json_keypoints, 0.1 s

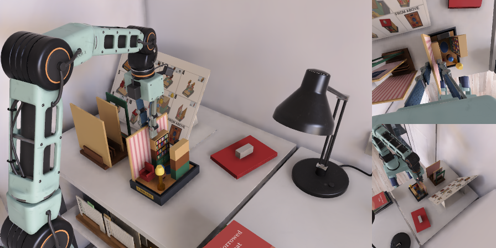R 429 208 174, 0 0 -100, 24 -97 0, 22. Base. Camera -19 -599 817, 48 67 -57, 80 -60 -3
{"arm": {"points": [428.7, 207.4, 294.1, 423.6, 228.1, 174.1, 433.8, 187.4, 174.0]}, "base": [0.0, 0.0, 0.000]}

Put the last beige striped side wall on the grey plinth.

{"arm": {"points": [429.0, 207.5, 294.3, 423.6, 228.2, 174.3, 433.9, 187.4, 174.2]}, "base": [0.0, 0.1, 0.000]}
